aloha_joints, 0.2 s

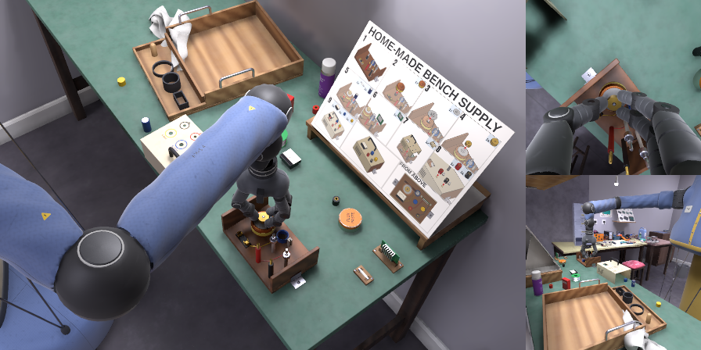R joints 86 48 -98 99 -80 -5 161, 757 -319 70, 0 0 -100, 94 -34 0, 14, tips 0 -21 177, 15 15 177, -15 16 177. Torso joints 742. Base. Camera 608 -993 1159, 13 58 -80, 98 -22 0
[1.494, 0.836, -1.706, 1.734, -1.389, -0.088, 2.814, 0.09, 0.000, -0.021, 0.177, 0.015, 0.015, 0.177, -0.015, 0.016, 0.177, 0.742, 0.000, 0.000, 0.000]

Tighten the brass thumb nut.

[1.493, 0.834, -1.705, 1.730, -1.390, -0.084, 2.813, 0.00, 0.000, -0.013, 0.174, 0.015, 0.012, 0.176, -0.015, 0.013, 0.176, 0.742, 0.000, 0.000, 0.000]
